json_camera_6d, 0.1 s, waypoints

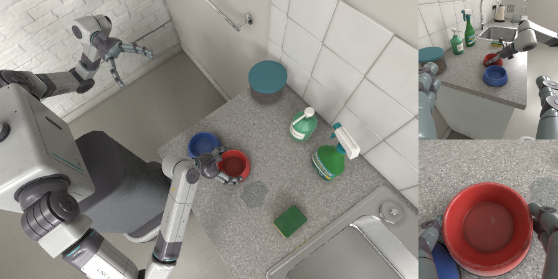R 86 93 884, 81 2 59, 27 88 -40, 111, tips 0 -66 146, 12 59 147, -12 65 146. L -259 -249 825, 78 61 -9, -62 77 -17, 126, tips 0 75 145, 12 -74 147, -12 -74 147. Camera 891, -17 -37 -91
{"right": {"position": [0.086, 0.093, 0.884], "rotation": [0.528, -0.483, -0.698, 0.270, 0.875, -0.402], "gripper": 0.111, "thumb": [0.000, -0.066, 0.146], "index": [0.012, 0.059, 0.147], "middle": [-0.012, 0.065, 0.146]}, "left": {"position": [-0.259, -0.249, 0.825], "rotation": [0.038, -0.187, -0.982, -0.619, 0.767, -0.170], "gripper": 0.126, "thumb": [0.000, 0.075, 0.145], "index": [0.012, -0.074, 0.147], "middle": [-0.012, -0.074, 0.147]}}

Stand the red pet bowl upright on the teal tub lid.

{"right": {"position": [0.097, 0.046, 0.847], "rotation": [0.520, -0.484, -0.704, 0.272, 0.875, -0.400], "gripper": 0.097, "thumb": [0.000, -0.052, 0.148], "index": [0.012, 0.050, 0.148], "middle": [-0.012, 0.052, 0.149]}, "left": {"position": [-0.259, -0.249, 0.825], "rotation": [0.036, -0.186, -0.982, -0.618, 0.768, -0.168], "gripper": 0.126, "thumb": [0.000, 0.075, 0.145], "index": [0.012, -0.074, 0.147], "middle": [-0.012, -0.074, 0.147]}}
